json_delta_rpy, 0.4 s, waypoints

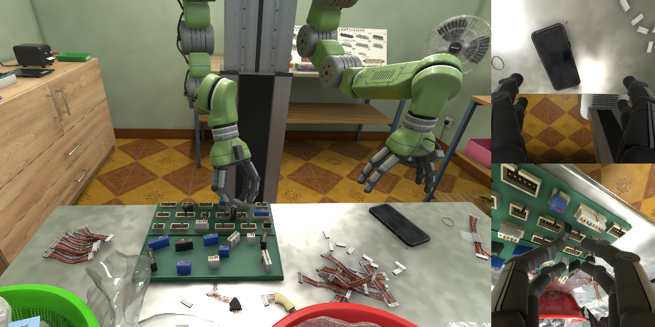R 472 -77 71, 35 21 -91, -51 86 0, 20, tips 19 -18 147, 18 18 147, -18 18 146, -18 -18 146. L 467 302 117, 0 0 -100, 0 -100 0, 126, tips 18 74 147, 18 -74 147, -18 -74 147, -18 74 147. Base. Camera 998 -104 490, -85 6 -51, 5 100 4

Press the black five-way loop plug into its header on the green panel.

{"right": {"position": {"x": 15.2, "y": -12.7, "z": -0.4}, "rotation": {"roll": -0.1, "pitch": 0.3, "yaw": -31.0}, "thumb": {"thumb_x": 0.0, "thumb_y": -0.1, "thumb_z": 0.0}, "index": {"index_x": 0.0, "index_y": 0.1, "index_z": -0.1}}, "left": {"position": {"x": -0.2, "y": 0.0, "z": 0.1}}, "base": {"forward": 0.1, "left": 0.0, "turn_left": 0.0}}
